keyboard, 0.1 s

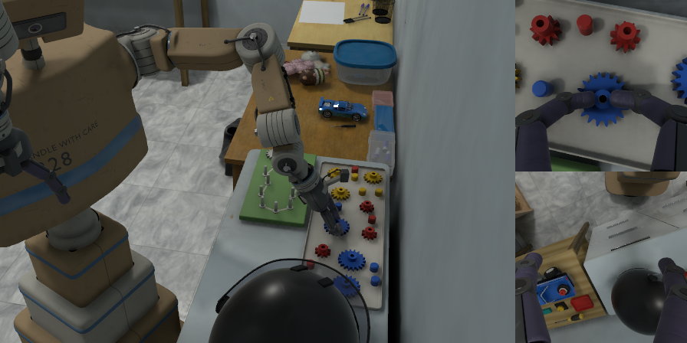R -326 499 546, 0 100 0, 56 0 83, 126, tips 0 -74 146, 0 74 147. L 185 844 918, 53 85 2, 3 0 -100, 13, tips 0 17 129, 0 -13 130. Base. Camera 856, 0 60 80, 100 0 0

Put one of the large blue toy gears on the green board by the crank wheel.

L> a4 r6 w6 q1 x13
